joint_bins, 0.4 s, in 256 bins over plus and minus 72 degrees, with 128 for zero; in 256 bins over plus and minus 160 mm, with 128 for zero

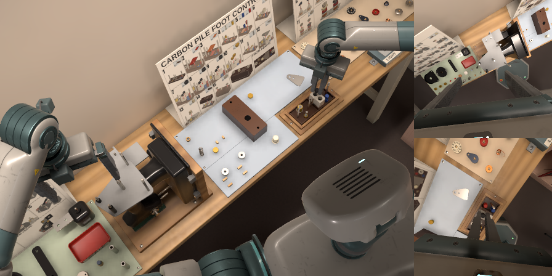R joints 86 47 -89 112 -94 89 -67, 562 -236 73, 1 0 -100, -73 -68 -1, 12. L joints 162 73 -122 116 -55 116 -134, 361 450 400, 0 0 -100, 0 -100 0, 128. Torso joints 611. Base. Camera -54 238 1260, 44 -7 -90, -33 -94 -9

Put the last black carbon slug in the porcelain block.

128 129 128 130 128 128 133 0 128 128 128 128 128 128 128 255 128 128 128 128
